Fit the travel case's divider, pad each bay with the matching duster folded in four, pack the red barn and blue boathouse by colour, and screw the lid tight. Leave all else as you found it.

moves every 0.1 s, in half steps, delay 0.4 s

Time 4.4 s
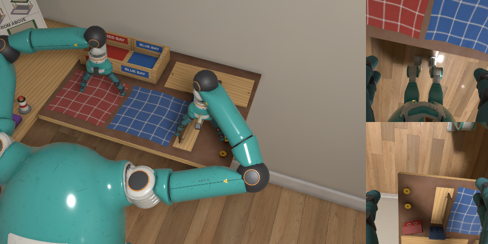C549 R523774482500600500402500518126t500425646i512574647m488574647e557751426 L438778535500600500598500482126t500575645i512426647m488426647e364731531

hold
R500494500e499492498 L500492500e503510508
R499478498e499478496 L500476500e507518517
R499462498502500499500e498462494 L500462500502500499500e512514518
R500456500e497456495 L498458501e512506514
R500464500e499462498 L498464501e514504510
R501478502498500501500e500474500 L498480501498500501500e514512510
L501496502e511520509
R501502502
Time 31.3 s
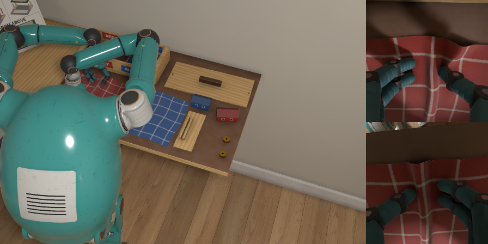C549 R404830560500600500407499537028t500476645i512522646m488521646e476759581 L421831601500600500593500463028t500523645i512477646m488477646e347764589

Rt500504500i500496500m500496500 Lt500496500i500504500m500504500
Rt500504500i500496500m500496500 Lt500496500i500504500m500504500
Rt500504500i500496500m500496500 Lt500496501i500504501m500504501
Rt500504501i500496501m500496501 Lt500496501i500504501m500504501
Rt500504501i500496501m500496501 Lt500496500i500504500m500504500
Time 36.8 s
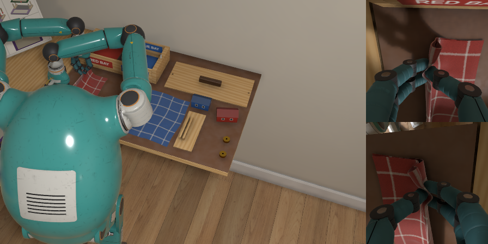C549 R386824567500600500407500537000t500493645i512503646m488503647e459756581 L402825608500600500593500464000t500505646i512496647m488494647e330761586

R500500500
hold
hold
hold
hold
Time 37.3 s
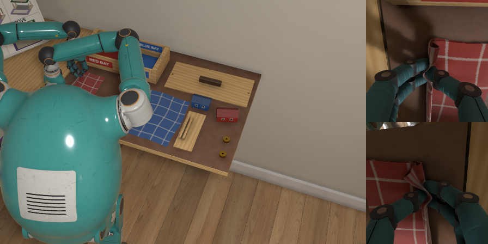C549 R383828568500600500407500537000t500493645i512503646m488503647e457758581 L399829609500600500593500464000t500505646i512496647m488494647e328763585

Rt500525485i500483490m500482489 Lt500475484i500519489m500520489
Rt500509494i500497496m500496496 Lt500492493i500504495m500506495
Rt500492499i500512500m500512499 Lt500510499i500489499m500491499
Rt500486500i500516500m500516500 Lt500515500i500485500m500486500
Rt500484501i500517501m500517501 Lt500517501i500484501m500485501
Rt500491501i500509501m500509501 Lt500509501i500491501m500491501
Rt500497501i500503501m500503501 Li500497500m500497500
hold
Rt500501500i500499500m500499500 Lt500499500
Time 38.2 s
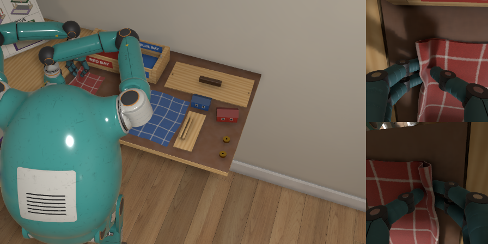C549 R383828568500600500407500537019t500481645i512518646m488518646e457758581 L399829609500600500593500464019t500519645i512483646m488483646e328763585

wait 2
R500464500t500495500i500505500m500505500e501470497 L500464500t500506500i500495500m500495500
R503430501500494500500t500490500i500510500m500510500 L499432498500494500500t500510500i500490500m500490500
R518424505500474500500i500509500m500509500 L492424488500472500500
R535440510502452499500 L483440478497450499500
R544456516503436501500 L481456474497436499500i500498500m500498500e472468487
R548474519503430501500 L480474473497430499500e475474488
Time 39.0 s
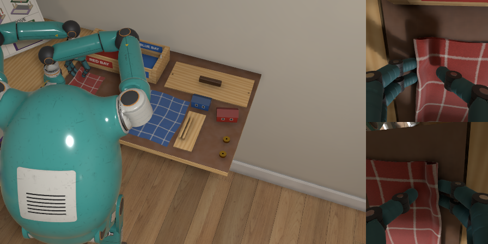C549 R383823569500600500407500536029t500476645i512523647m488523647e457753580 L399823610500600500593500464030t500524645i512477646m488477646e328759585

R551484519502430499500 L480482473497430499500
R550484517502428499500 L479484471497430499500
R550484517502428499500e557498496 L479484471497428499500
R550486517502428499500e556500494 L477486472497428499500
R550486517501428502500e557500491 L477486472497430499500
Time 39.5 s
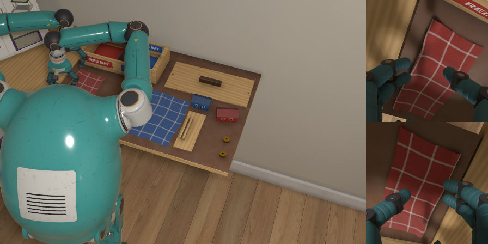C549 R393810572498600502401499486044t500469645i512530647m488530647e470750580 L395811603501600499599499515044t500531645i512470646m488470647e321752582

R550486517501428502500 L479486471496430498500
R550484517503428501500 L480484473496428498500
R546486515502434499500 L481484474497432499500
R530492509502458499500 L487492484498458501500
L496498493
